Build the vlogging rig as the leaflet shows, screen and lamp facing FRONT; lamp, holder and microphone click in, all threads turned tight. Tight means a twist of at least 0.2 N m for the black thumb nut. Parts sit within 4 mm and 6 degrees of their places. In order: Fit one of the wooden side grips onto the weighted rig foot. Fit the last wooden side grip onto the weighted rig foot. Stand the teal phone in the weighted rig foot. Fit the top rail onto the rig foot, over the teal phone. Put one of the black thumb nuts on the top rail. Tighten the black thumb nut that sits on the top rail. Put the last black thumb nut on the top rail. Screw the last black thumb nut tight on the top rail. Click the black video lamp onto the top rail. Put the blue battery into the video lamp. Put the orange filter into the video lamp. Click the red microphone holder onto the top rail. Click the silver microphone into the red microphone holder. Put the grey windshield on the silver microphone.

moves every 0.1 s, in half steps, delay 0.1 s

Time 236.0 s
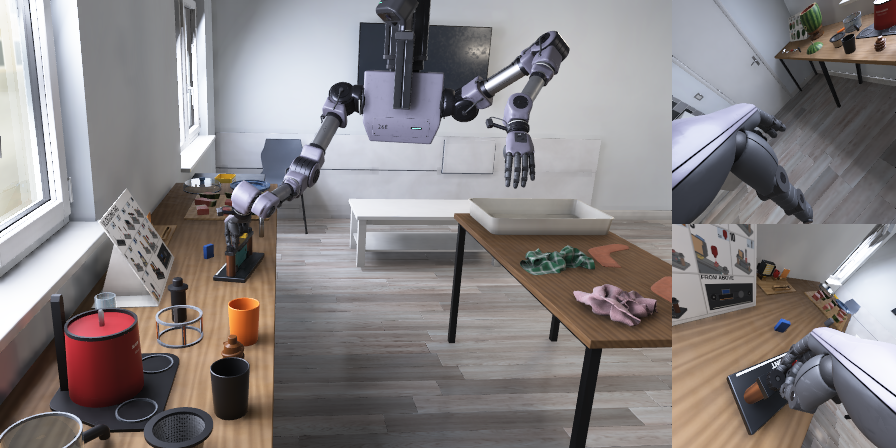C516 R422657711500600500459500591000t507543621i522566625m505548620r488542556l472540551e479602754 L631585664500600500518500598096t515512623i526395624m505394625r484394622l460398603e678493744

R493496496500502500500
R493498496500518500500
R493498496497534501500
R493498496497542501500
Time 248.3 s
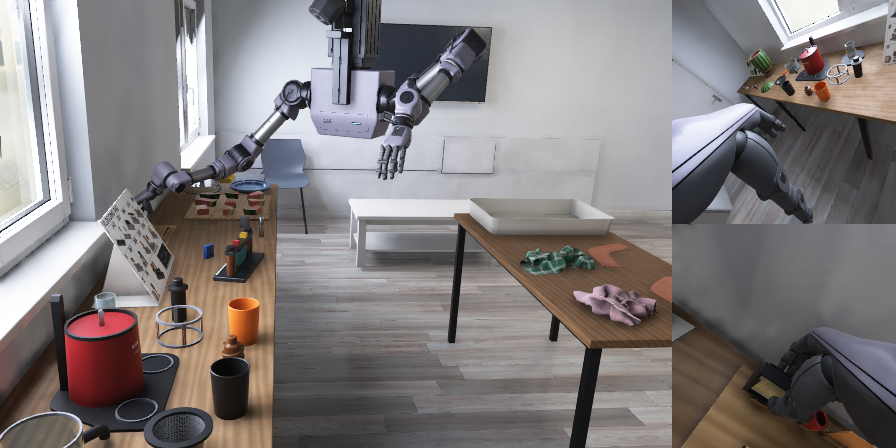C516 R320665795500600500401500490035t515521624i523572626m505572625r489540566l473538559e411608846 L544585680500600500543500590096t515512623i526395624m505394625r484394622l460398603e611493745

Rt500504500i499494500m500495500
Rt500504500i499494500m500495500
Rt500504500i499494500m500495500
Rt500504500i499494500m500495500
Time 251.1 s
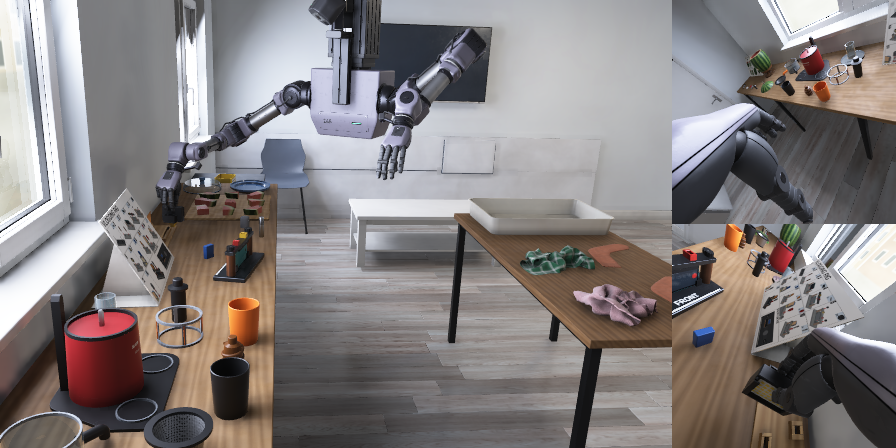C516 R357646787499600500489500401013t514531624i521559626m505559625r488543556l472540551e400586880 L544585680500600500543500590096t515512623i526395624m505394625r484394622l460398603e611493745

R561482486498434500500
R561482488498434500500
R561482488500434498500
R561482486500432498500
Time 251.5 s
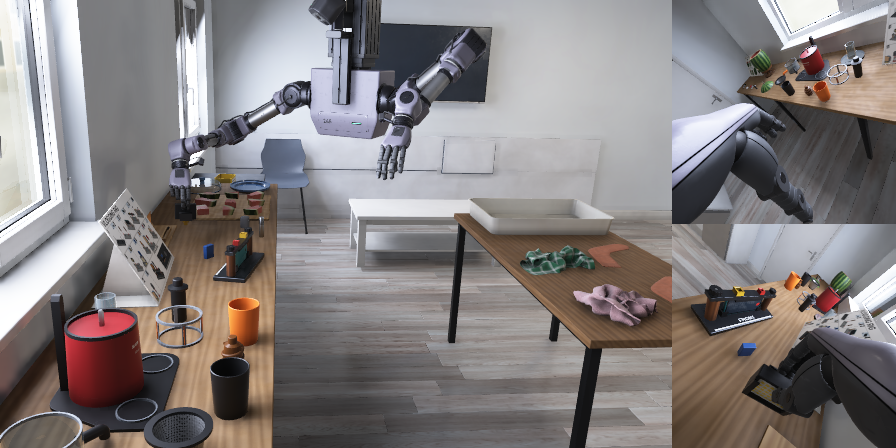C516 R370642785499600500535501406013t514531624i521559626m505559625r488543556l472540551e399587876 L544585680500600500543500590096t515512623i526395624m505394625r484394622l460398603e611493745

R563482484500432498500
R561482486500434498500
R559484487500436498500
R557484487500440500500t510548472
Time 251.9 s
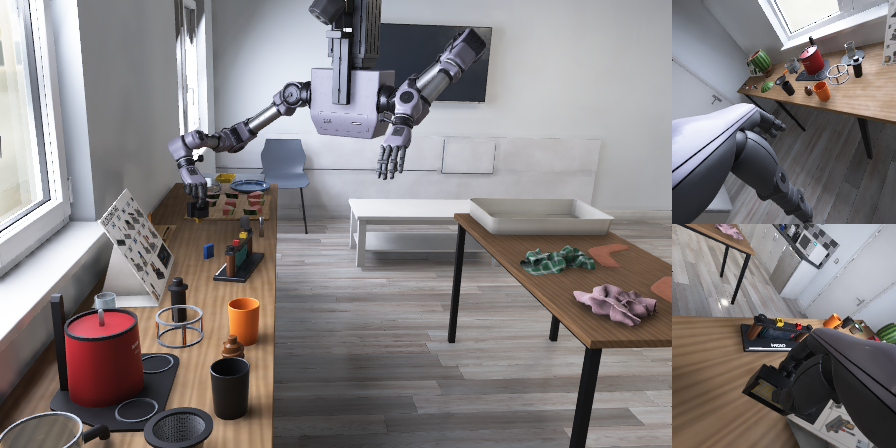C516 R383639782499600500574501433013t514531624i521559626m505559625r488543556l472540551e402596865 L544585680500600500543500590096t515512623i526395624m505394625r484394622l460398603e611493745

R544488488500452500500
R529492492500468498500
R515496495500482498500
hold
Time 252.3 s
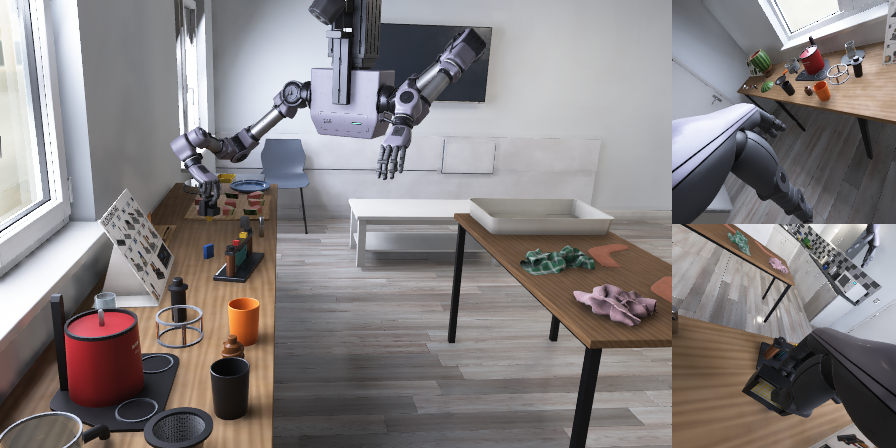C516 R391637780499600500590500457013t515531624i521559626m505559625r488543556l472540551e405601858 L544585680500600500543500590096t515512623i526395624m505394625r484394622l460398603e611493745

R500498500
hold
B500501501
B499504510
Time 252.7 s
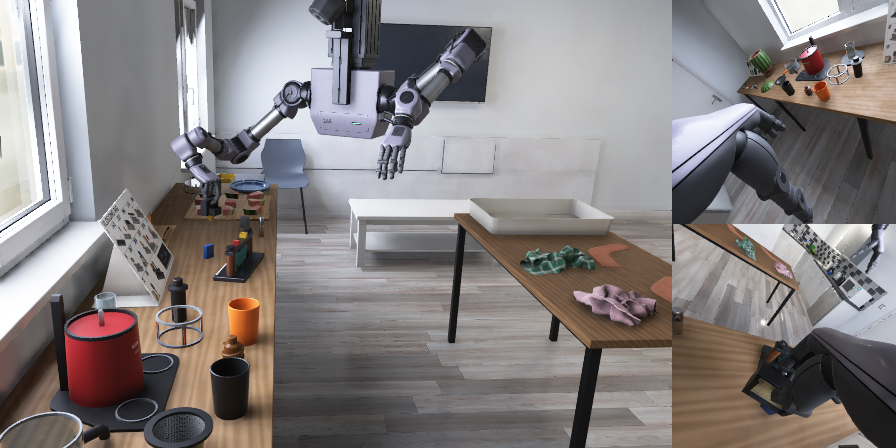C516 R392636780500600500592500460013t515531624i521559626m505559625r488543556l472540551e405602857 L544585680500600500543500590096t515512623i526395624m505394625r484394622l460398603e611493745

B496510527
B493516545
B491521557
B490523563
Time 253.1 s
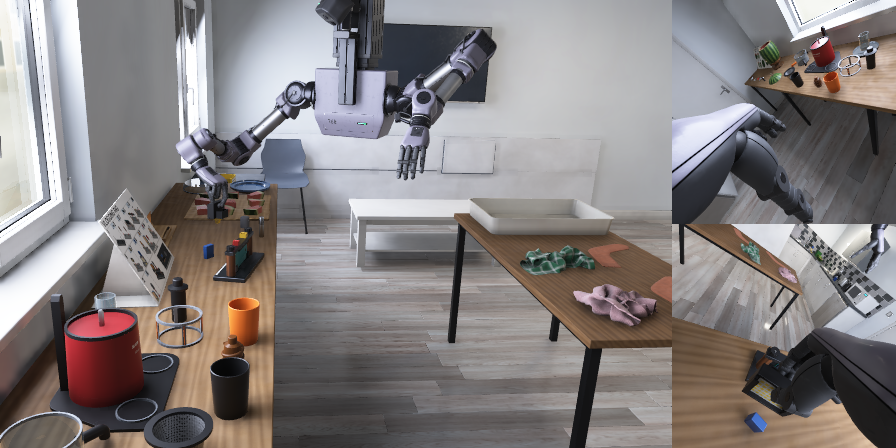C516 R405636765500600500595500470013t515531624i521559626m505559625r488543556l472540551e410602843 L568585683500600500533500594096t515512623i526395624m505394625r484394622l460398603e627493755

B490522560
B492519550
B495512533
B498505515
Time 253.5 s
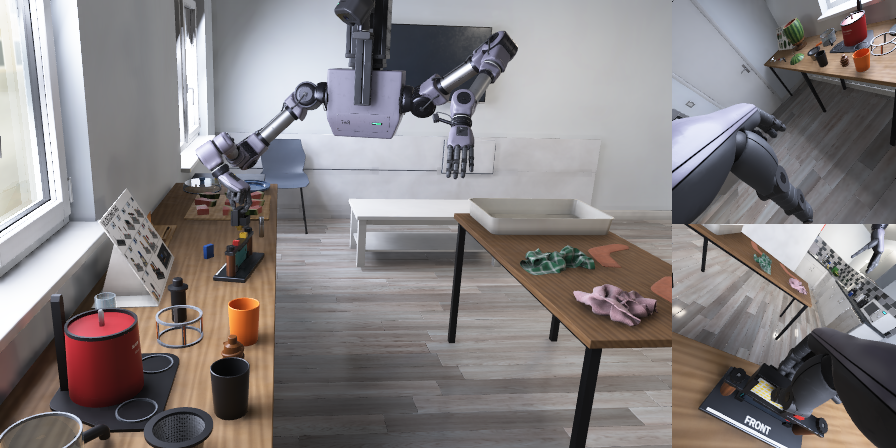C516 R425637749500600500599500485013t515531624i521559626m505559625r488543556l472540551e418602826 L598585691500600500519500598096t515512623i526395624m505394625r484394622l460398603e646493772

hold
hold
hold
hold
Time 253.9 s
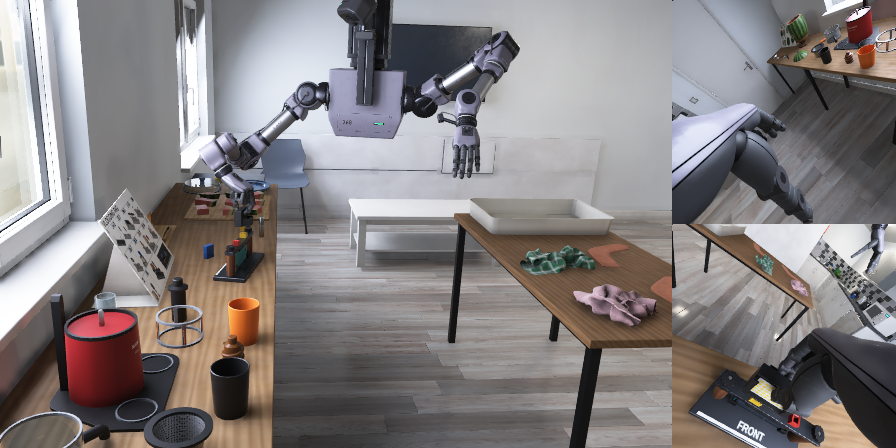C516 R425636749500600500599500485013t515531624i521559626m505559625r488543556l472540551e418602826 L599585692500600500518500598096t515512623i526395624m505394625r484394622l460398603e646493772

hold
R501498498503498499500
R502496496505498498500
R503496495505498498500
hold
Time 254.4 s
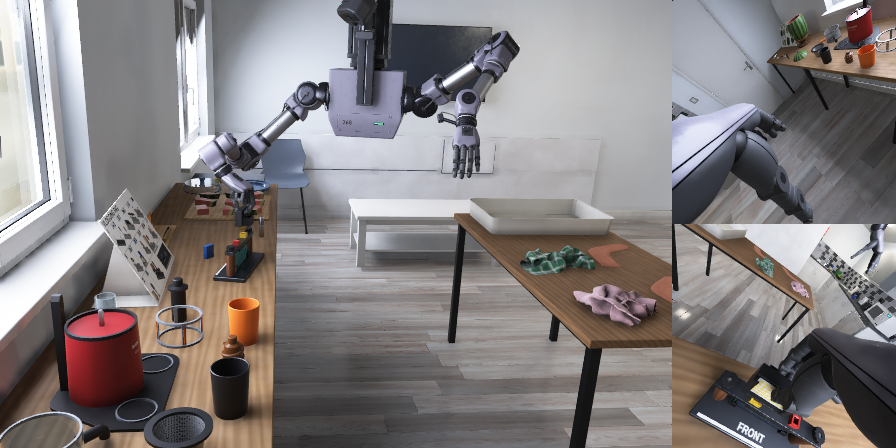C516 R426636748501600502599500486013t515531624i521559626m505559625r488543556l472540551e419602824 L599585692500600500518500598096t515512623i526395624m505394625r484394622l460398603e646493772

hold
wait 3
R499500502
hold
hold
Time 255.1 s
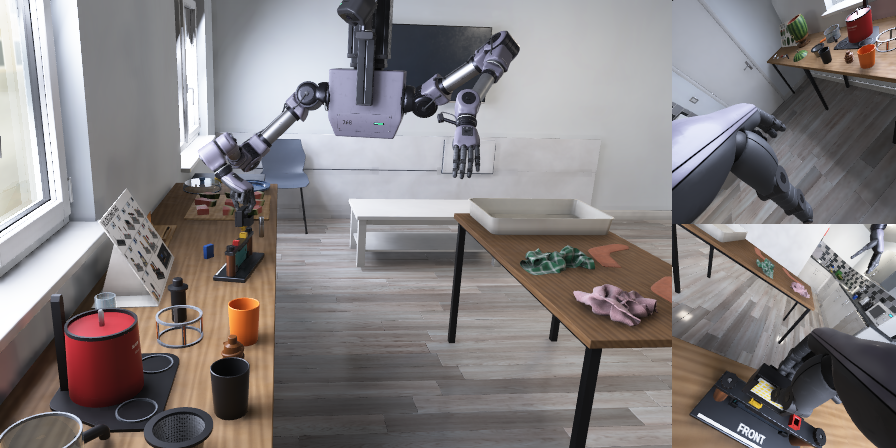C516 R426636748501600503599500486013t515531624i521559626m505559625r488543556l472540551e420603823 L599585692500600500518500598096t515512623i526395624m505394625r484394622l460398603e646493772

hold
R499506502500502500500
R499512502
R499516502500502500500
R500514500
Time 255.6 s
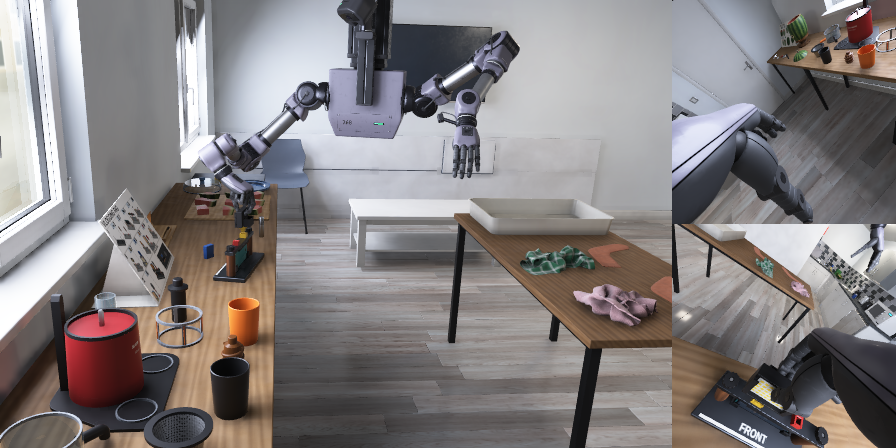C516 R426637749501600503599500485013t515531624i521559626m505559625r488543556l472540551e420603824 L599585692500600500518500598096t515512623i526395624m505394625r484394622l460398603e646493772

R500512500
R500512500
R500514500
R500514500
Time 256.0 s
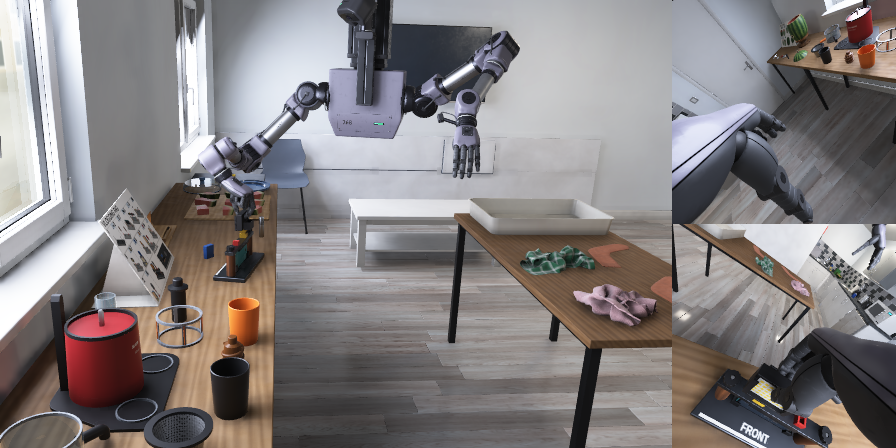C516 R426640749501600503599500485013t515531624i521559626m505559625r488543556l472540551e421604824 L599585692500600500518500598096t515512623i526395624m505394625r484394622l460398603e646493772

Rt508548472i498470484
hold
hold
hold
R499510502
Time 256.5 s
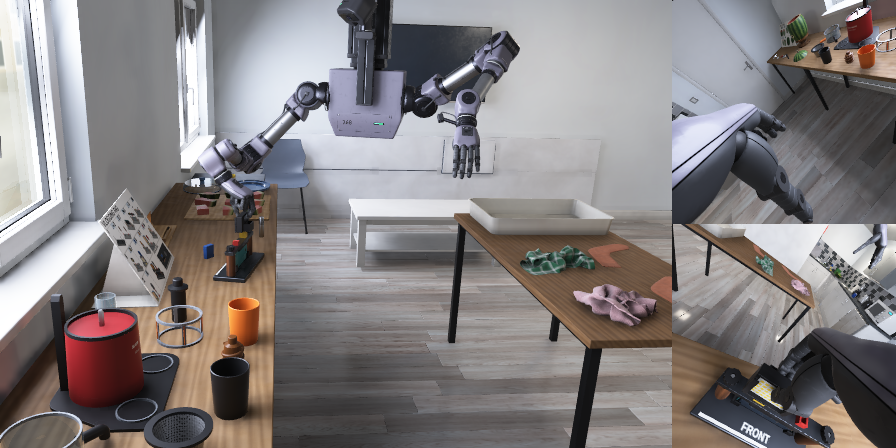C516 R426641748501600503599500485013t515531624i521559626m505559625r488543556l472540551e422605824 L599585692500600500518500598096t515512623i526395624m505394625r484394622l460398603e646493772

R498518504
R498522504
R497526505t507548472i498471486
R497526505
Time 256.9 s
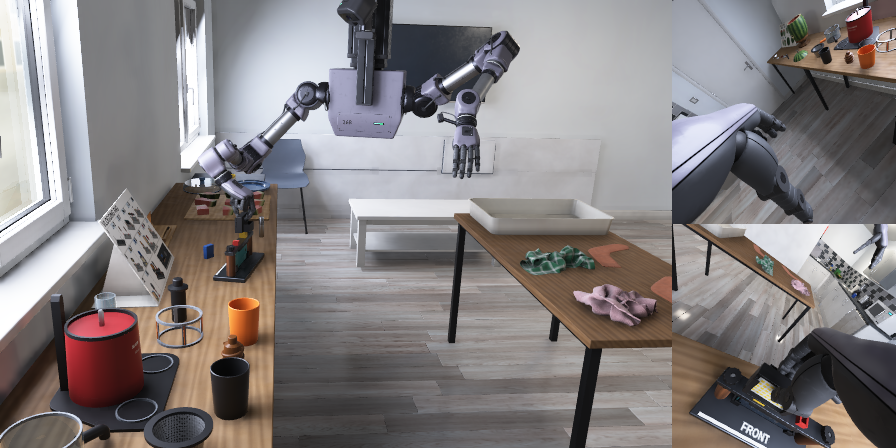C516 R426642748501600503599499485013t515531624i521559626m505559625r488543556l472540551e422605824 L599585692500600500518500598096t515512623i526395624m505394625r484394622l460398603e646493772

R497526505
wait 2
R498518504
R498510504
R499504502
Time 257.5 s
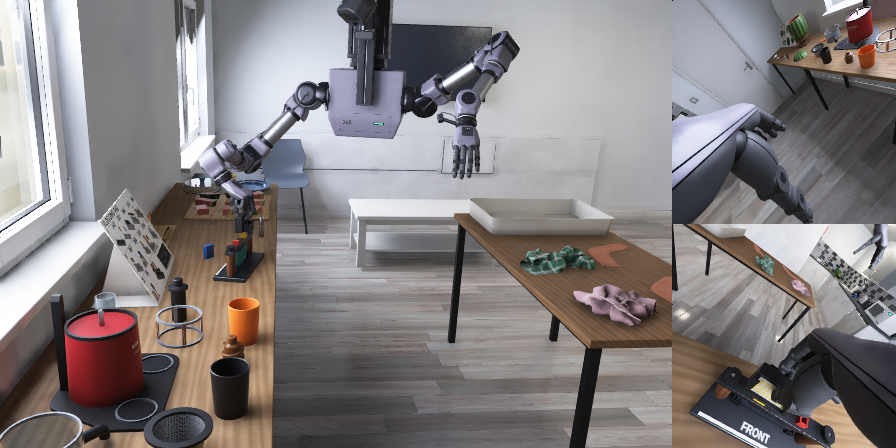C516 R426642748501600503599500485013t515531624i521559626m505559625r488543556l472540551e422605824 L599585692500600500518500598096t515512623i526395624m505394625r484394622l460398603e646493772

R499500502
R499496502
hold
R498496499
hold
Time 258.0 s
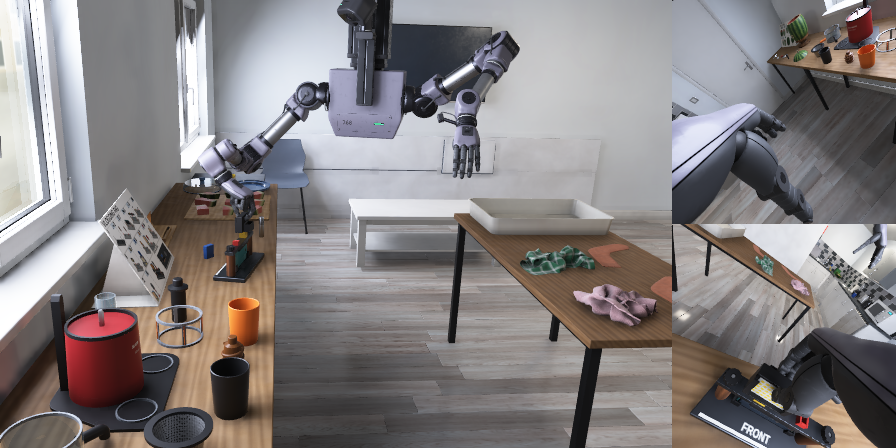C516 R426641748501600503599500485013t514531624i521559626m505559625r488543556l472540551e421605824 L599585692500600500518500598096t515512623i526395624m505394625r484394622l460398603e646493772

hold
R498498499t503527490i499484494m500487494
R498500499t500499500i500499500m500499500
Ri500501500m500501500
R497498501
R499482502t500500499i500500499m500500499
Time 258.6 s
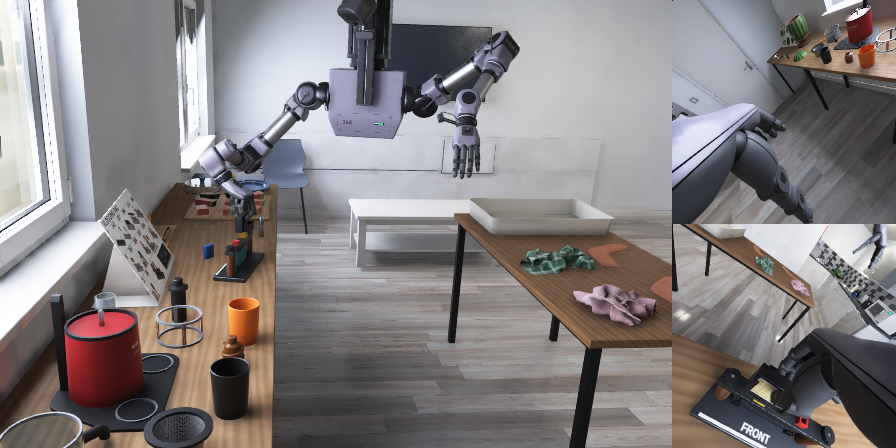C516 R426641748501600503599500485018t515529624i522562627m505562626r488543556l472540551e421605823 L599585692500600500518500598096t515512623i526395624m505394625r484394622l460398603e646493772

R500466500i500500499m500500499
R498450499t500496499i500504499m500504499
R500446500t500494500i501509499m500508499r500498505l500499504
R500452500t500492501i501511499m500510500r500497506
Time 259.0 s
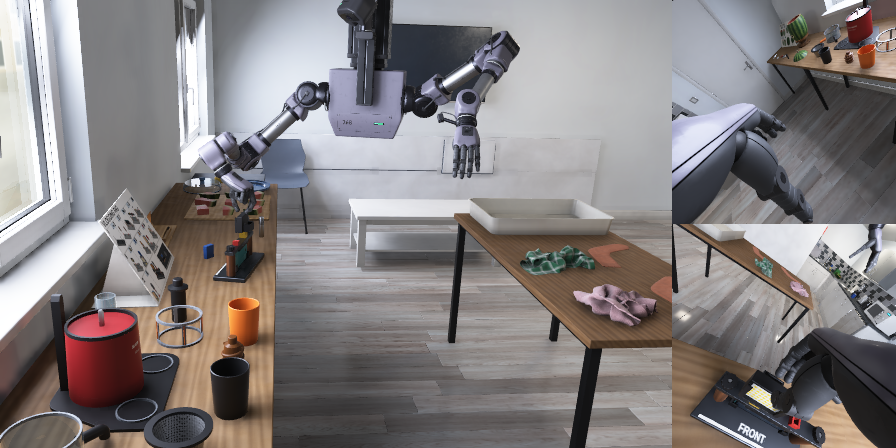C516 R425633748500600503599500485021t514527623i522563626m505564625r488543556l472540551e419602824 L599585692500600500518500598096t515512623i526395624m505394625r484394622l460398603e646493772

R500466500m500508500r500498508l500499504
R500482500r500499506l500499504
R500494500l500499504
Rr500500502
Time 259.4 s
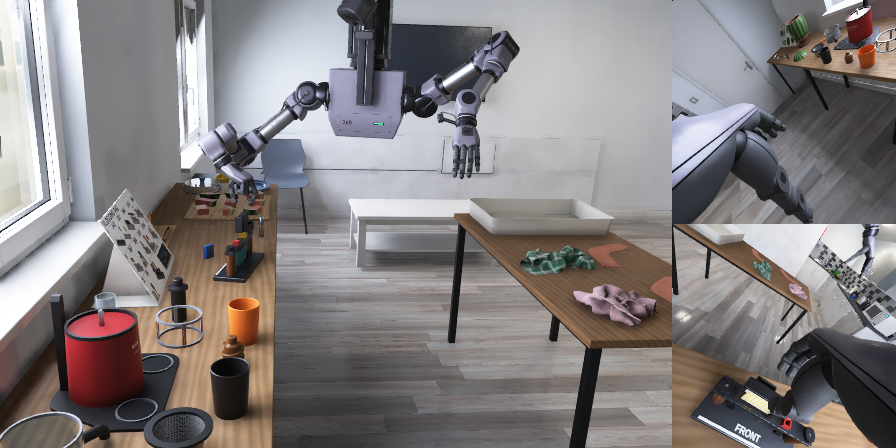C516 R425627748501600503599500485037t514521624i523573625m505573625r489540564l473538557e415598824 L599585692500600500518500598096t515512623i526395624m505394625r484394622l460398603e646493772

R500500500l500499502
hold
Rt500497501i500504502m500496498
Rt500487502i501515503m500483488
Rt500476501i502525501m500471467
Rt501473498i503525498m500476458
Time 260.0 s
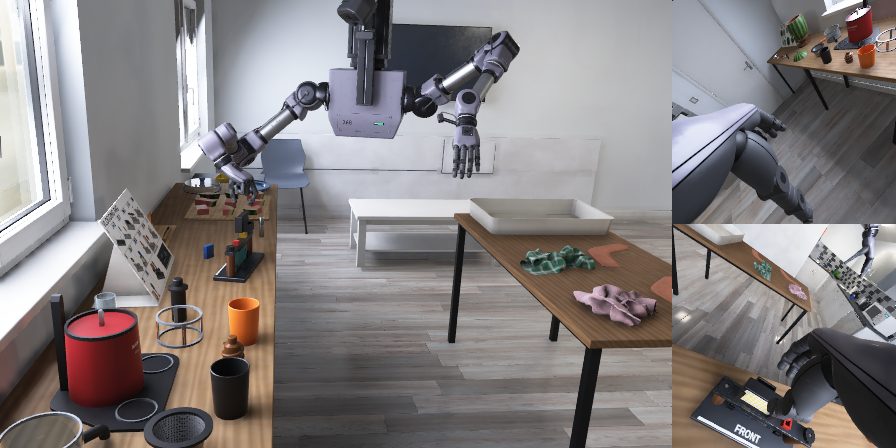C516 R426627748501600503599500485042t514516625i523579627m505567622r489540566l473537559e415598824 L599585692500600500518500598096t515512623i526395624m505394625r484394622l460398603e646493772

Rt501480497i502517497m500488464
Rm500498481
Rm500500492
hold
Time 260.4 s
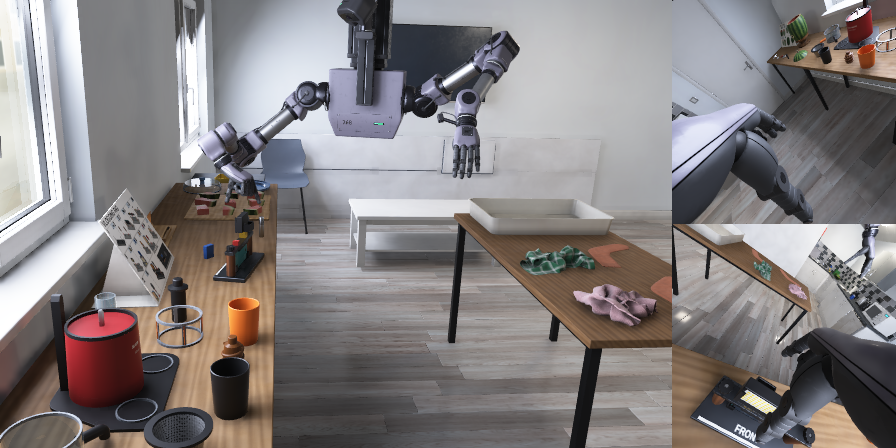C516 R426627748501600503599500485069t515490624i526603625m505543577r489540566l473537559e415598824 L599585692500600500518500598096t515512623i526395624m505394625r484394622l460398603e646493772

hold
hold
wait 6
R496502498500514500500t500505501i500499500
R491504495500530500500t500508501i500496500
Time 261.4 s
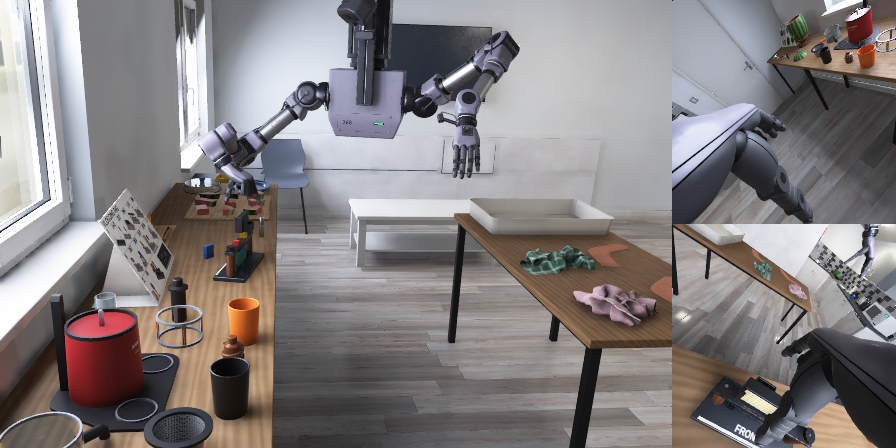C516 R425627748501600503598500482069t515489623i526602625m505543574r489540566l473537559e415598824 L599585692500600500518500598096t515512623i526395624m505394625r484394622l460398603e646493772

R487506495500546500500t500511501i500493500
R484506491497556501500t500511500i500493499
R482508490497562501500t500511500
R482508490499564502500t500511500i500494499
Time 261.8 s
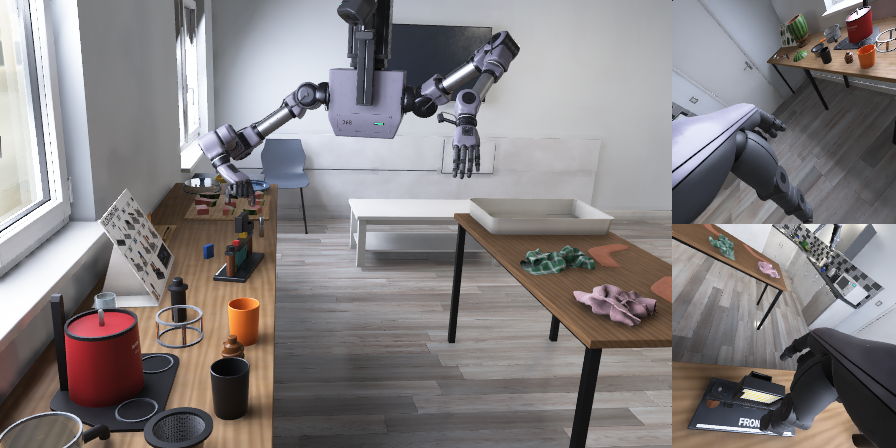C516 R423629747501600502587500451052t515501624i525593626m505543574r489540566l473537559e411594832 L599585692500600500518500598096t515512623i526395624m505394625r484394622l460398603e646493772

R482510490499566502500t499506500i499492500
R482510490497566501500t500506500i499490500
R482508490497566501500t500504500i500495500
R480508491497566501500i499495500
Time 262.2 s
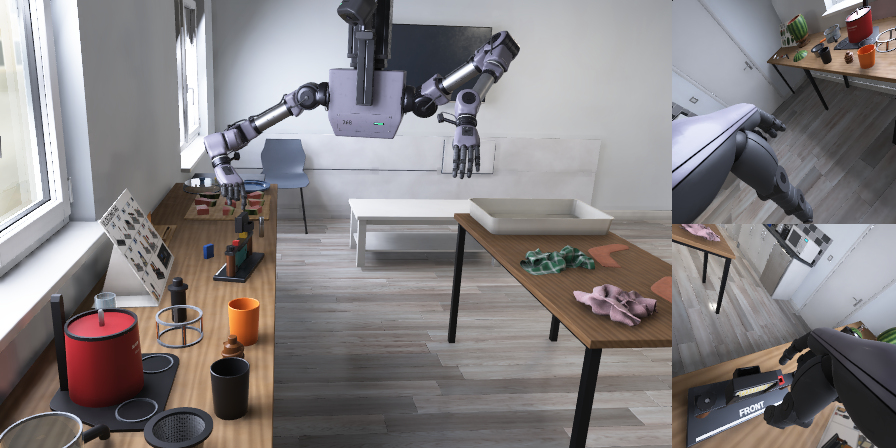C516 R419630745501600502556501417038t515510624i524583626m505543574r489540566l473537559e406586843 L599585692500600500518500598096t515512623i526395624m505394625r484394622l460398603e646493772

R480508496497566501500t501513499i499486499m500500499r500500499l500500499
R473510504499566502500t500499500i500499500m500500501r500500501l500501500
R462520520499562502500t500503500i500495500m500500501
R449534536499560502500t499495500i500506500r500500501l500500501
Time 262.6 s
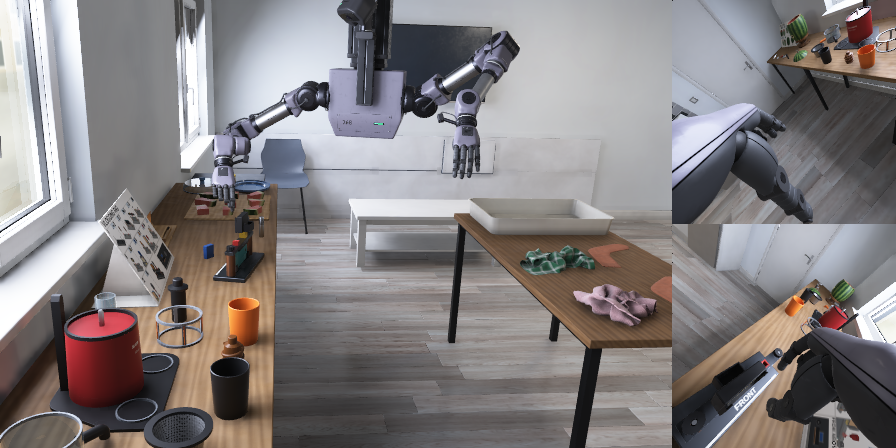C516 R414632745501600500512500401028t516516624i523576625m505543574r489540566l473538559e407585849 L599585692500600500518500598096t515512623i526395624m505394625r484394622l460398603e646493772

R440552547499556502500
R437568548500554500500m500500499
R436576550500554500500
R436576550500552500500
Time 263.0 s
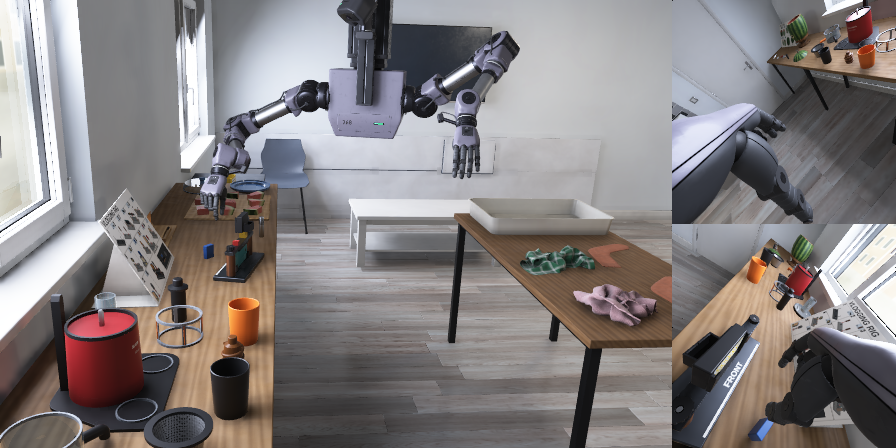C516 R399646755501600500467500406033t515513624i523580625m505544574r489540566l473538560e408583860 L599585692500600500518500598096t515512623i526395624m505394625r484394622l460398603e646493772

R447574544501544503500
R456574535501534503500
R476564519500522500500
R489548508
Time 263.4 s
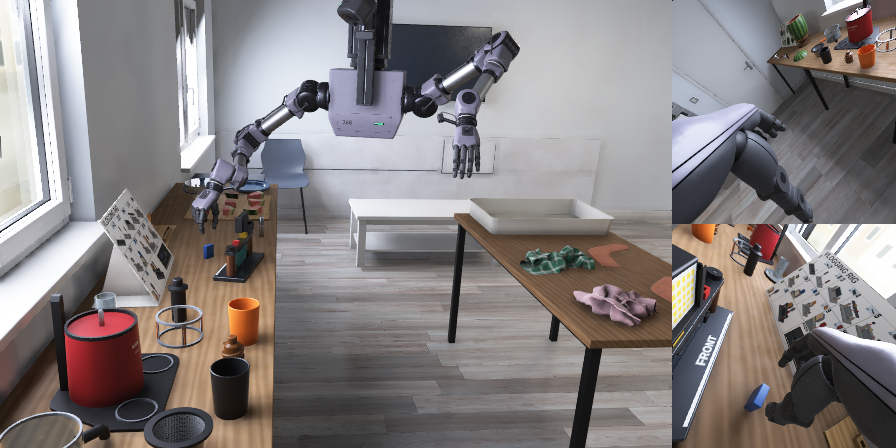C516 R391660763501600500445500416033t515513624i524580625m505543574r489540566l473538560e415592863 L599585692500600500518500598096t515512623i526395624m505394625r484394622l460398603e646493772

R497528501
R500510500
hold
hold
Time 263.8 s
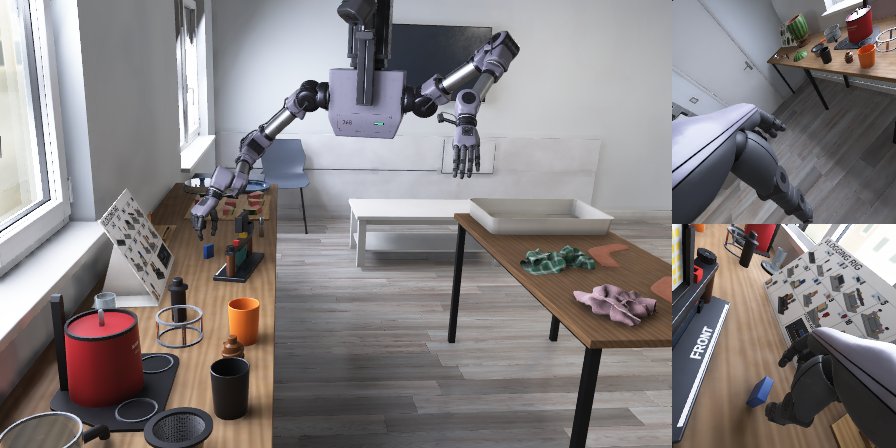C516 R390664763501600500444500417033t515513624i524580625m505543574r489540566l473538560e421599862 L599585692500600500518500598096t515512623i526395624m505394625r484394622l460398603e646493772

R503520499501500503500
R504540497
R506548497
R501542498
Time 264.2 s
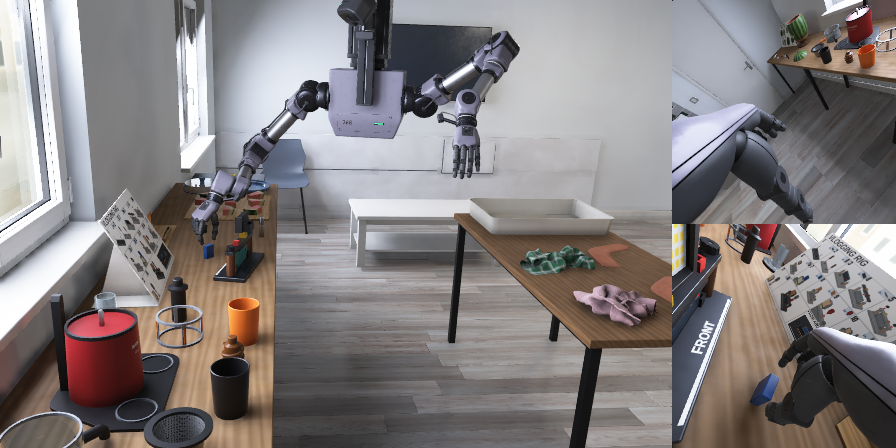C516 R391670763500600500444500417033t515513624i524580625m505543574r489540566l473538560e425603861 L599585692500600500518500598096t515512623i526395624m505394625r484394622l460398603e646493772

R500526500
hold
hold
hold
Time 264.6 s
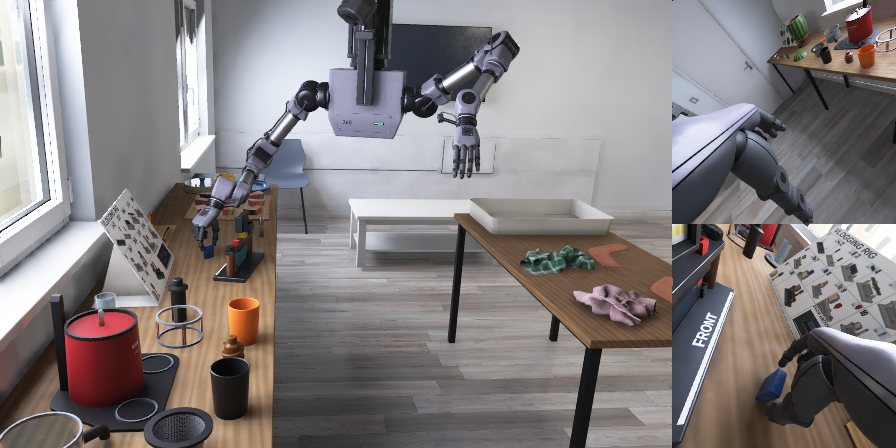C516 R391674763499600500444500417033t515513624i524580625m505543574r489540566l473538560e429608859 L599585692500600500518500598096t515512623i526395624m505394625r484394622l460398603e646493772

Rt500502500i500498500
Rt500506500i499495500
hold
Ri499496500
Rt500503500i499496500
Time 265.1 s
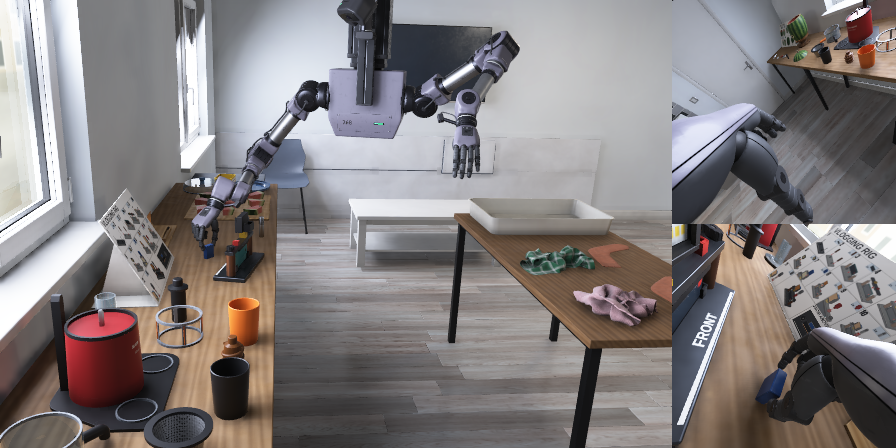C516 R391674763499600500444500417026t515519624i523575625m505543574r489540566l473538560e429608859 L599585692500600500518500598096t515512623i526395624m505394625r484394622l460398603e646493772

Rt500503500i499496500
Rt500503500i500496500
Rt500503500i499496500
Rt500499500i500501500
